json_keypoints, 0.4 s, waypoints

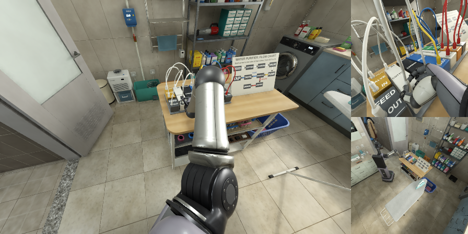R 425 -608 858, 89 -14 -43, -18 -98 -4, 4, tips 16 27 91, 16 48 93, 6 38 53, -8 36 47. Base. Head -55 48. Camera 95 -67 1385, 39 -55 -74, -82 -58 0
{"arm": {"points": [318.1, -591.2, 909.2, 427.5, -596.4, 858.7, 423.3, -619.7, 857.6], "thumb": [15.6, 26.8, 90.5], "index": [16.4, 48.3, 92.5], "middle": [5.7, 37.9, 52.5], "ring": [-8.2, 36.5, 46.9]}, "base": [0.0, 0.0, 0.000], "head": [-0.956, 0.836]}

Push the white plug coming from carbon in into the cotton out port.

{"arm": {"points": [319.2, -587.1, 899.8, 427.6, -598.0, 848.5, 424.1, -617.6, 849.1], "thumb": [19.9, 53.9, 71.6], "index": [21.4, 24.3, 71.5], "middle": [5.7, 37.8, 53.3], "ring": [-8.2, 36.1, 47.2]}, "base": [0.2, 0.4, 0.000], "head": [-0.955, 0.836]}
